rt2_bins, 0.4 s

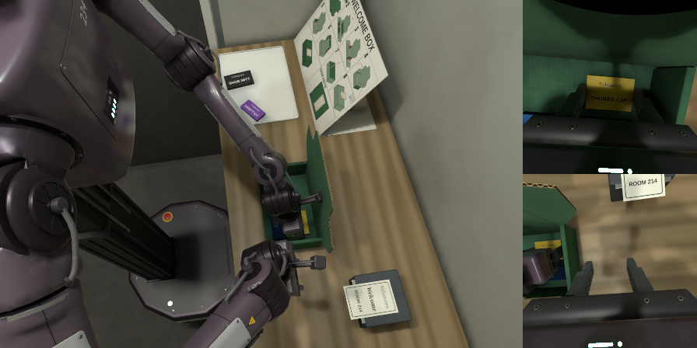R 395 -248 935, 34 0 -94, -3 -100 -1, 50. L 437 -91 819, 27 0 -96, -3 -100 0, 68. Base. Camera 322 -374 1775, 3 42 -91, 99 -14 -3

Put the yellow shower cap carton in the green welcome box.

0 128 128 128 128 128 128 140 128 128 128 128 128 128 73 128 128 128
